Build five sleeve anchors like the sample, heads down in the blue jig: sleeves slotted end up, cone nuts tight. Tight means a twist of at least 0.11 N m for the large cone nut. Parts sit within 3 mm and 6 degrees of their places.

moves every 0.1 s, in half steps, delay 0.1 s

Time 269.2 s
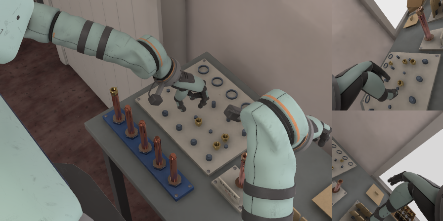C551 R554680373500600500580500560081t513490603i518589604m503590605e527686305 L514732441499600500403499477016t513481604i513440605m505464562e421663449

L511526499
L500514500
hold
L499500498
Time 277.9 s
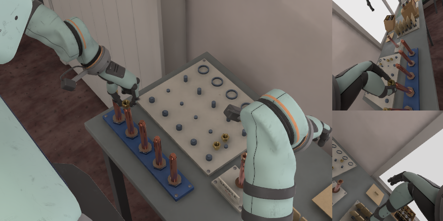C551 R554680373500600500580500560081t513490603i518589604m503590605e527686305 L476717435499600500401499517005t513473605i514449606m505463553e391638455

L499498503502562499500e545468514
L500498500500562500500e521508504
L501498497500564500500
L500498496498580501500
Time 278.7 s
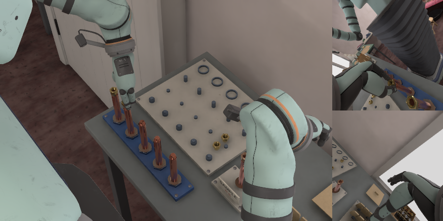C551 R554680373500600500580500560081t513490603i518589604m503590605e527686305 L476717435500600500480500598005t513473605i514449606m505463553e409638458

L500498496501610502500
L498498497503610501500
L498498497503610501500
L499498498503610501500
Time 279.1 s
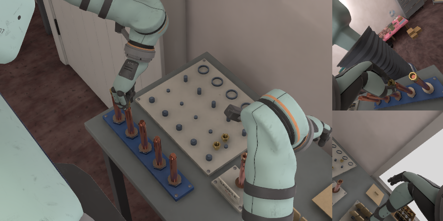C551 R554680373500600500580500560081t513490603i518589604m503590605e527686305 L476717435501600499558500581005t513474605i514449606m505463553e426641457

L497498499503612501500
L497498499503610501500e548498487
L499498498503610501500e540492489
L499498498503610501500
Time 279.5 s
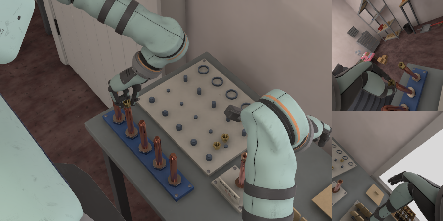C551 R554680373500600500580500560081t513490603i518589604m503590605e527686305 L476717435500600499599500511005t513474605i514449606m505463553e437641455

L497498499503608501500
L497500499502608499500
L497500499500604500500
L497498499500570500500
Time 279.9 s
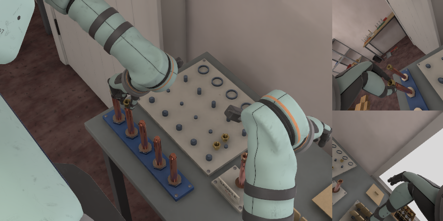C551 R554680372500600500580500560081t513490603i518589604m503590605e527686305 L476717435500600500575500434005t513474605i514449606m505463553e439642454

L500498500502528499500
hold
hold
L499498498500496500500t501490497i501510497
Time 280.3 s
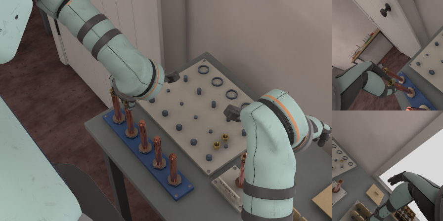C551 R554680373500600500580500560081t513490603i518589604m503590605e527686305 L476717435500600500559500419005t513474605i514449606m505463553e436645454

L499498498500492500500t500496499i500504499
L499498498500486500500t500501500i500499500
L499498498500474500500
L499498498500452500500t500502500i500498500
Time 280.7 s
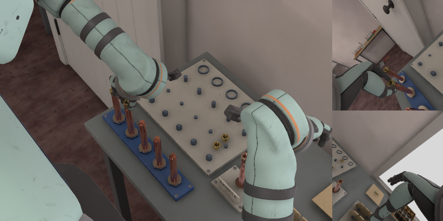C551 R554680373500600500580500560081t513490603i518589604m503590605e527686305 L476717435500600500566500425007t513475605i513448606m505463553e437644454

L501498497500430500500t501502500i500498500
L501496497500414500500t501504500i500495500
L499496498500404500500t501507500i500494500m500501504
L499496498500400500500t500505500m500500505
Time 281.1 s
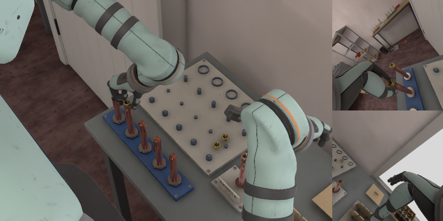C551 R554680373500600500580500560081t513490603i518589604m503590605e527686305 L476717435500600500596500471012t513478605i513444606m505463553e441641454

L501496497500398500500t499502500m500500505
L501496497500400500500m500500505
L499496498499400498500m500500504
L500498500499400498500m500501503
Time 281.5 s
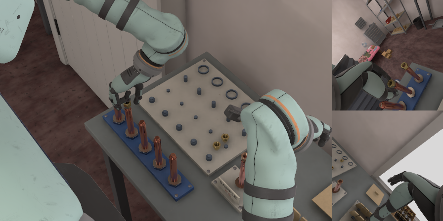C551 R554680373500600500580500560081t513490603i518589604m503590605e527686305 L476717434500600500588500547017t513481605i513440606m505463560e438639455

L500498500500400500500m500500502
L497496499500400500500
L497496499499400498500
L499498498501400497500
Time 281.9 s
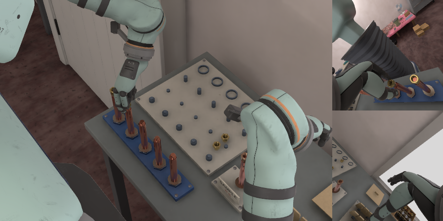C551 R554680373500600500580500560081t513490603i518589604m503590605e527686305 L476717435499600500531500595016t512481605i513440606m505463562e425639458

L499498498502400499500
L497496499499400498500
L497496499501400497500
L496498497502400499500e446464498
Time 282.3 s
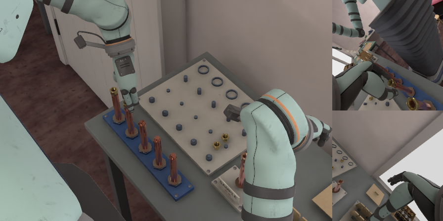C551 R554680373500600500580500560081t513490603i518589604m503590605e527686305 L477717435499600500455499589016t512481605i513440606m505463562e409637458

L496498497502404499500
L498496497501418497500
L500494491499434498500e474500494
L501496490499442498500e453540485
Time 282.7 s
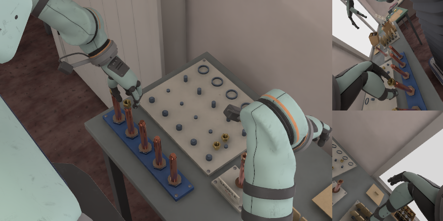C551 R554680373500600500580500560081t513490603i518589604m503590605e527686305 L476717436499600501409499542016t512481605i513440606m505463562e400629458

L499498494499430498500e439574472
L496498497502412499500
L497496502502400499500
L501494502503396498500
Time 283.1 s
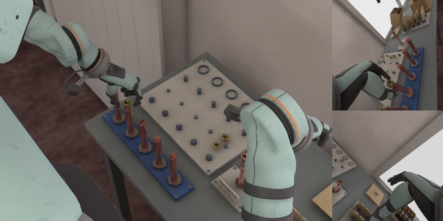C551 R554680373500600500580500560081t513490603i518589604m503590605e527686305 L476717435499600499401499486016t512481605i513440606m505463562e389642453

L502496499503396498500
L501496497502396499500
L500496496503410501500
L498498497504432503500
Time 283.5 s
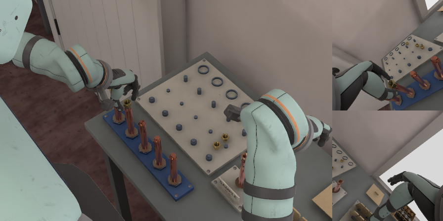C551 R554680373500600500580500560081t513490603i518589604m503590605e527686305 L476717435501600499439499421016t512481605i513440606m505463562e390663444

L498498497501454502500
L498498497501474502500
L500498496501488502500
hold
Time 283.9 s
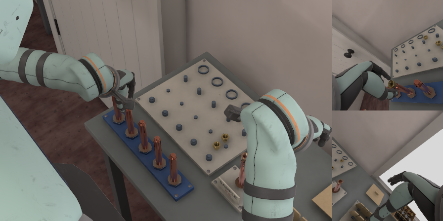C551 R554680373500600500580500560081t513490603i518589604m503590605e527686305 L476717435500600500465500406016t512481605i513440606m505463562e396677436

hold
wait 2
Lt500495500i499506500
Lt500494500i499507500
L499498498500502500500t500494499i500507499
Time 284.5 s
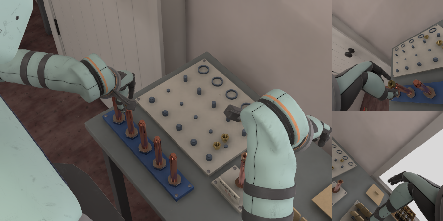C551 R554680373500600500580500560081t513490603i518589604m503590605e527686305 L476717435500600500466500406015t512480605i513441606m505463562e396678435

L499498498500504500500t500494499i501508499
L499498498502504499500t500495500i501507500
L499496498502504499500t500499500i500502500
L498496497500508500500t501495499i501505498m500500499
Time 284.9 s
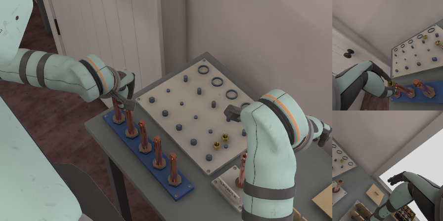C551 R554680373500600500580500560081t513490603i518589604m503590605e527686305 L476717435500600500464500407006t513475605i513448606m505463562e396677436

L498498497500518500500t501491497i501509496m500500497
L499498498500536500500t501489496i502510496
L500496500500558500500t500488496i502512496m500500497
L499498498500582500500m500500497
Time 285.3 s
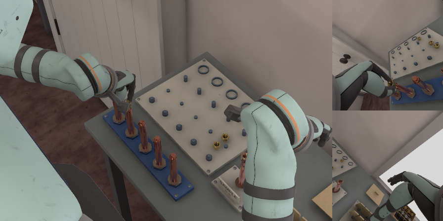C551 R554680373500600500580500560081t513490603i518589604m503590605e527686305 L476717435500600500450500413005t513474604i513449605m505463560e393672440

L499498498498600501500t500489497
L498498497498610501500m500500497
L498498497498608501500
L499496498497594499500
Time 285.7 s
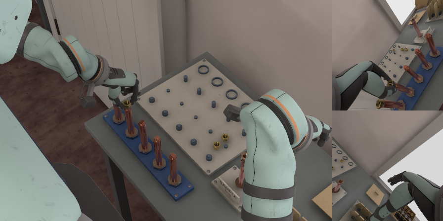C551 R554680373500600500580500560081t513490603i518589604m503590605e527686305 L476717435499600500406499467005t513474604i513449605m505463557e387650450

L500496500497578499500m500500498e541420532
L500498500499572498500
L498498501500568500500
L499496503500564500500m500499498
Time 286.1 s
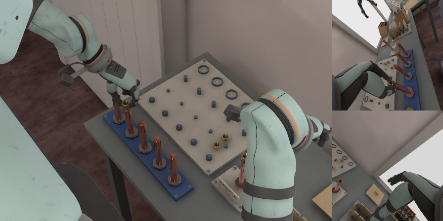C551 R554680373500600500580500560081t513490603i518589604m503590605e527686305 L476717435500600500405500530005t513474604i513449605m506463555e395633456

L502496499500566500500
L500498496498578501500
L500498496498596501500
L503496496500606500500
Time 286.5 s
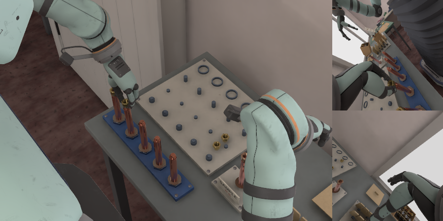C551 R554680373500600500580500560081t513490603i518589604m503590605e527686305 L476717435499600501433499574006t513474604i513449605m506462553e402633458

L503498496500608500500e582524502
L501498497501610502500
L498498497501610502500
L498498497501608502500
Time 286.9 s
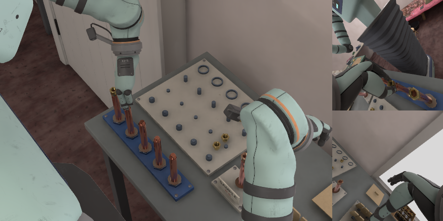C551 R554680373500600500580500560081t513490603i518589604m503590605e527686305 L476717435500600500507500600006t513474604i513449605m506462553e417639458

L499498498503608501500
L499498498503610501500
L499498498503610501500e566496486
L501498497503610501500
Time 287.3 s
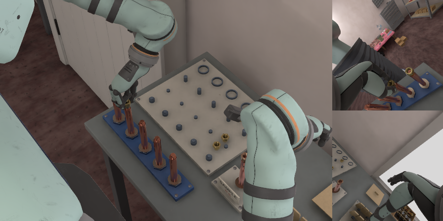C551 R554680373500600500580500560081t513490603i518589604m503590605e527686305 L476717435500600499578500562006t513474604i513449605m506462553e432641456

L499498498503610501500
L499498498503608501500
L499498498502608499500
L499498498502608499500
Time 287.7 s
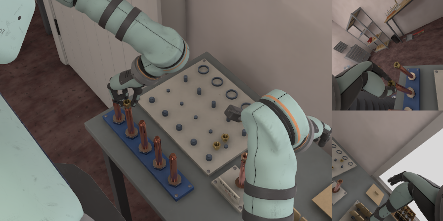C551 R554680373500600500580500560081t513490603i518589604m503590605e527686305 L476717435500600500599500484006t513474604i513449605m506462553e440641454

L499498498502606499500
L499498498500578500500e470526500
L499498498500534500500
hold
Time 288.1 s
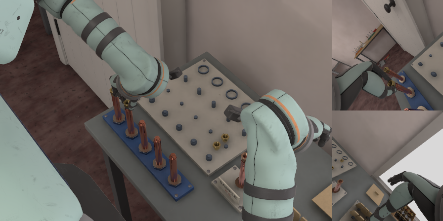C551 R554680373500600500580500560081t513490603i518589604m503590605e527686305 L476717435500600500562500421006t513474604i513449605m506462553e436645454

hold
hold
Li501511497
L499498498500498500500t500495499i501505499
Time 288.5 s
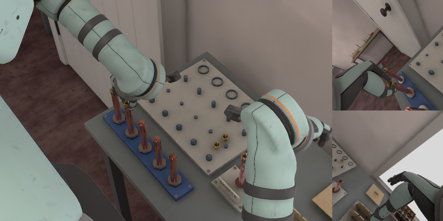C551 R554680373500600500580500560081t513490603i518589604m503590605e527686305 L476717435500600500559500420006t513474604i513449605m506462553e435646454

L499498498500494500500t500501500i501500500
L499498498500486500500i500499500
L499498498500474500500t500502500i500498500
L499498498500452500500t500502500i499498500
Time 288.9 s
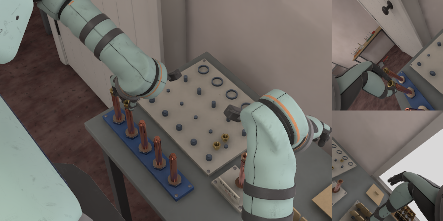C551 R554680373500600500580500560081t513490603i518589604m503590605e527686305 L476717435500600500564500423008t513476604i514448606m506462553e436645454

L499496498500430500500t501503500i500497500
L499496498500414500500t501505500i500494500m500500503
L499496498500404500500t500504500m500501506
L499496498500400500500t500502500m500500505
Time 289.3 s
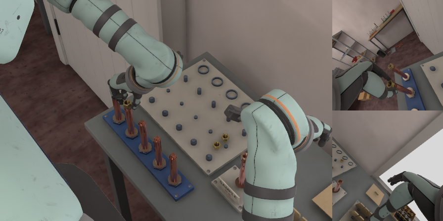C551 R554680373500600500580500560081t513490603i518589604m503590605e527686305 L476718435500600500593500463012t513478604i513445606m506462553e440642454

L499496498500398500500m500500505
L497496499500400500500m500501504
L497498499500400500500m500501504
L499498498499400498500
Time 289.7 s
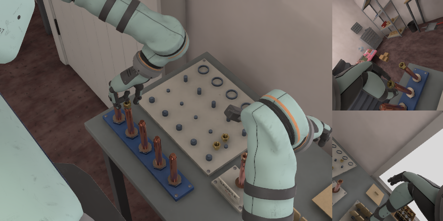C551 R554680373500600500580500560081t513490603i518589604m503590605e527686305 L476717435499600500592500538016t513481604i513441606m506463560e437640455

L497498499499400498500
L497496499500400500500
L498496497500400500500
L498496497501400497500
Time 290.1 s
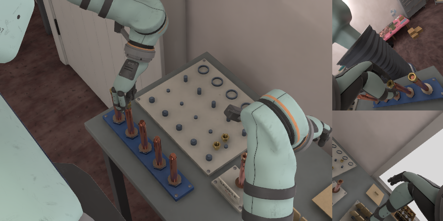C551 R554680373500600500580500560081t513490603i518589604m503590605e527686305 L476717435499600500539500592016t513481604i513441606m506464562e425640458

L499498498501400497500
L497498499501400497500
L498498497502400499500e435474498
L498498497502400499500
